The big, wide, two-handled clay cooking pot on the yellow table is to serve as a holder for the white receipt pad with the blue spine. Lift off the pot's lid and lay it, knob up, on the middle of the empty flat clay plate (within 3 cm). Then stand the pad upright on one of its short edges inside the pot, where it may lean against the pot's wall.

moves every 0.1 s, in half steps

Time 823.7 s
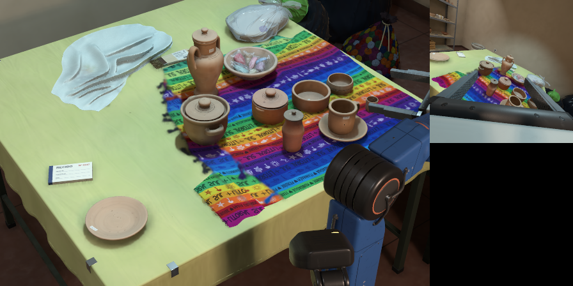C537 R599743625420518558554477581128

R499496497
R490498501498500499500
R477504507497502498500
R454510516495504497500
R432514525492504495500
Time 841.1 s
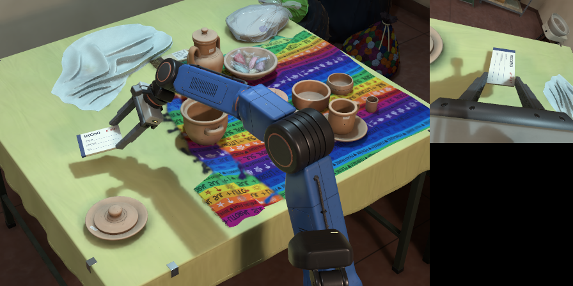C537 R417797651434575507470466589074

R520442513536486492500
R523444512534486491500
R526446514533486490500
R531446515532486487500
R532450516531486484500
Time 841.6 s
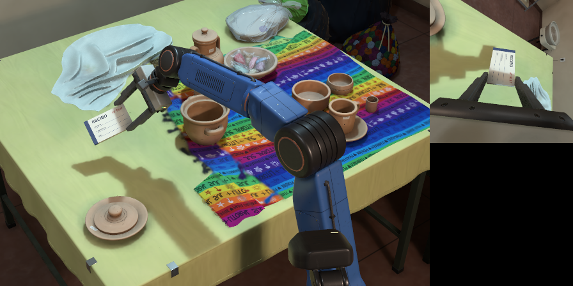C537 R424783655439576522455444569074

R534452517530486483500
R538454519530486483500
R542456520529484481500
R544458521527484479500
R545460522526484478500
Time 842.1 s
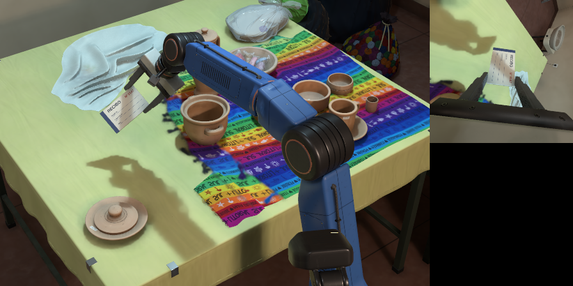C537 R435771661448578535436438544074

R548462521526484478500
R552466523525484476500
R553470524523484475500
R553472524522484473500
R554474523520484472500
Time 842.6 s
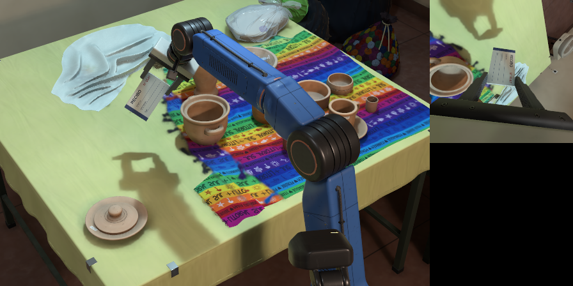C537 R448764667459580544419446522074

R556478524518484471500
R558482525516484472500
R559484526514482471500
R559488526515482469500
R559492523512482470500
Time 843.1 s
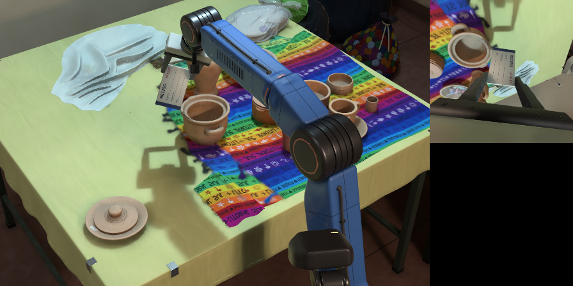C537 R465760676474582552404471497074

R559494523510482469500
R557500522508482469500
R551502521506484473500
R543502518504488479500
R532504513503494488500
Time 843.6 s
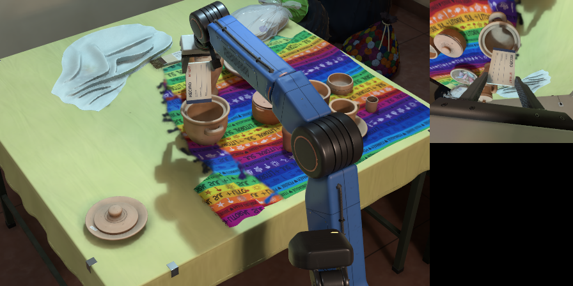C537 R480761682487583554402497481074

R517500504502498494500
R506496499
hold
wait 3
R498496496
hold
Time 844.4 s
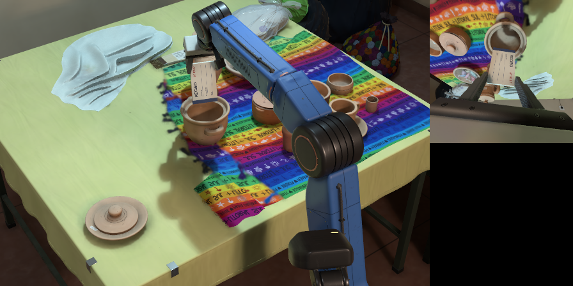C537 R482762683488583554402499480074

hold
hold
R499512497
R498532499501498498500
R498556499
R497572498
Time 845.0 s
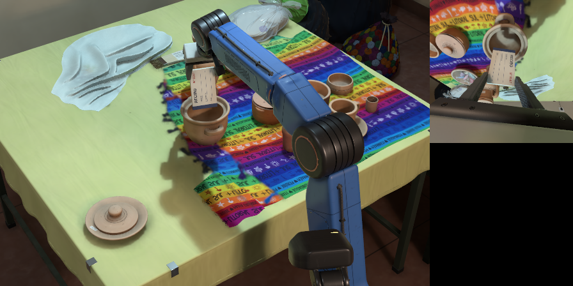C537 R481769683489583554402500479074

R498580496
R500576496
R502560497
R499544497
R499532497
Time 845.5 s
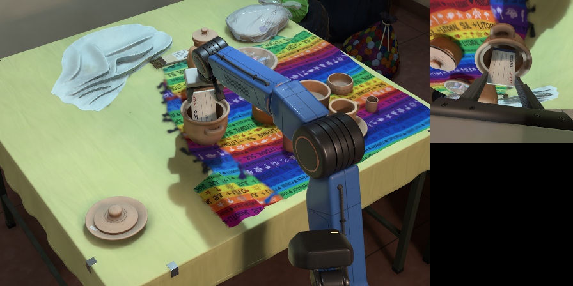C537 R481788683489583554402500479074

R499522497
R500510496
R499500497
hold
hold
R499496497500500500513
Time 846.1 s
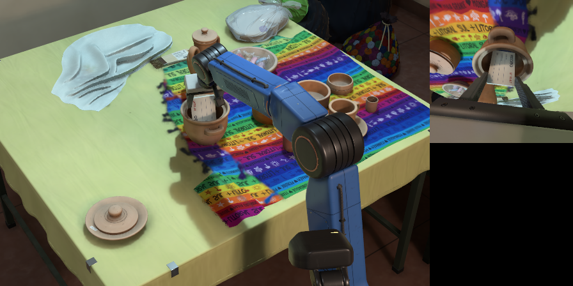C537 R481792683489583554402500479074

hold
hold
hold
R500490496
R502476489
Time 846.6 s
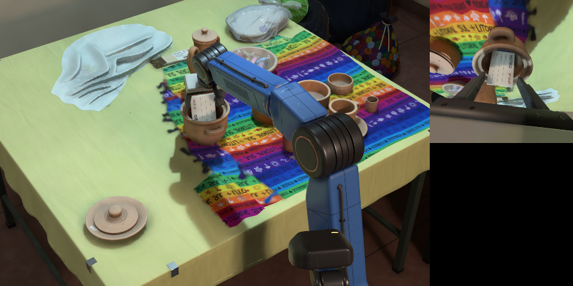C537 R481791683489583554402500479087

R503458481
R507440471502500501500
R508424462506500502528
R508414458513500501500
R508414458517500504540
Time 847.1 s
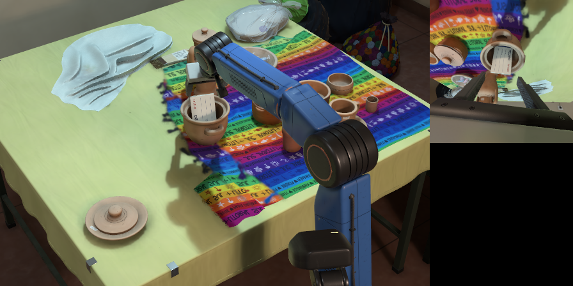C537 R483773674488579560402501479087

R510422459517498504500
R505436465512500503500
R504452474509500501500
R502472485506500502500
hold
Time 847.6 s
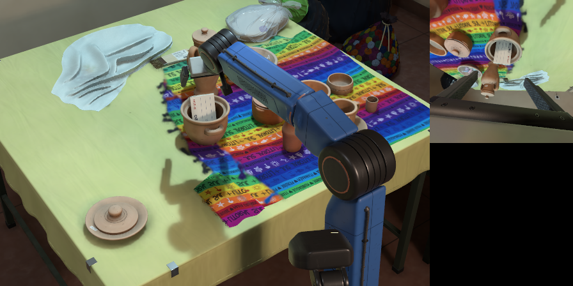C537 R485761667486573567402500479127

R499494497
hold
hold
hold
hold
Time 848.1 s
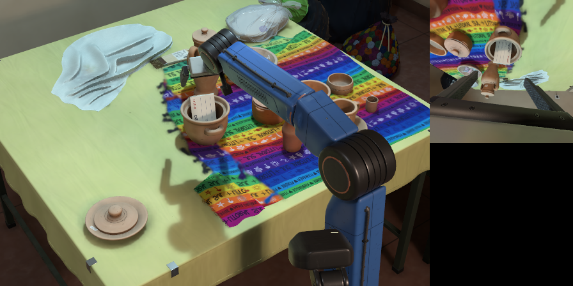C537 R485761667486573567402500479127

hold
hold
hold
hold
hold
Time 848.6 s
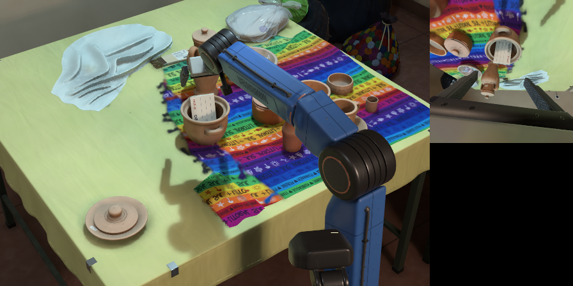C537 R485761667486573567402500479127

done
